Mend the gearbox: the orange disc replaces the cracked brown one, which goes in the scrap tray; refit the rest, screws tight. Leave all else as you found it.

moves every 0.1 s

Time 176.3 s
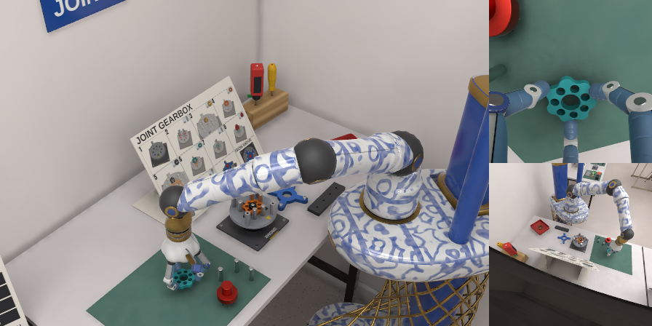C538 R458776490499600499400499500051t500464647i527516646m471517646e533681485

R514488517
R522482528500501499500i486486493m514486494e514475503
R527477536e517470505
R531475540
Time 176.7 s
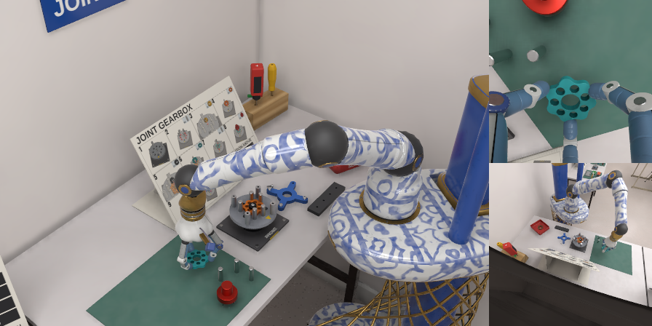C538 R467768502499600499400499501051t500464647i527516646m471516646e538671486

R533474540501501499500
R532474540t500519494i487486494
R532474540
R533476542500501499500
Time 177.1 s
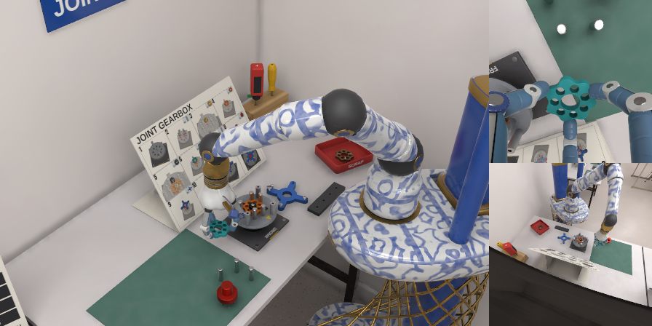C538 R481758519499600499400499502051t500464647i527516646m471516646e546657493

R534480543e518476518
R535484544501501498500
R535489544501501498500i488485494m514486494
R533495542
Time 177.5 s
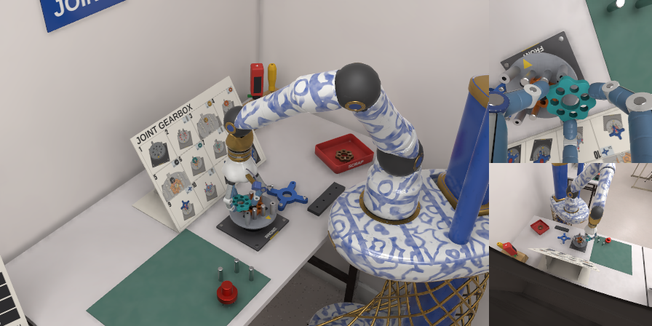C538 R495752537500600499400500503051t500464647i527516646m471516646e554647501

R529501537
R518510523500501499500
R508516510
R501512502i488486494m512486494
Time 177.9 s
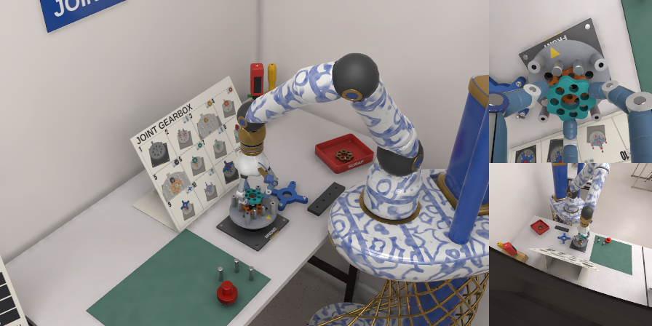C538 R502756545501600498400501504051t500464647i528515646m471516646e553644507

R500504500501500499500
hold
hold
R499501500
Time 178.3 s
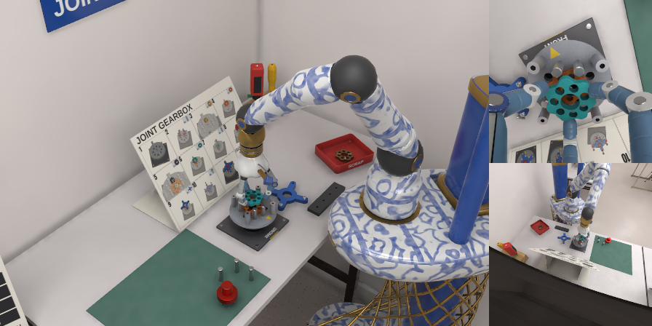C538 R502757545501600499400501504051t500464647i528515646m471516646e553645506

R499503500500501500500
R499506500
R500508500e494505495
R500508500i489486495m511486495e494505496
